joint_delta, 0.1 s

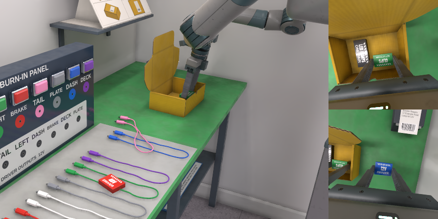R joints 28 38 -31 87 43 -87 12, 620 -378 117, 14 2 -99, 17 -98 0, 61. L joints 47 -14 -83 54 36 -77 81, 561 -181 48, 17 4 -99, 17 -98 -1, 69. Torso joints 931. Base. Camera -193 1144 629, 50 -77 -40, -82 -57 7

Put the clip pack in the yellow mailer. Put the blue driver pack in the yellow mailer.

R500500500500500500500497 L485488496452489539486498
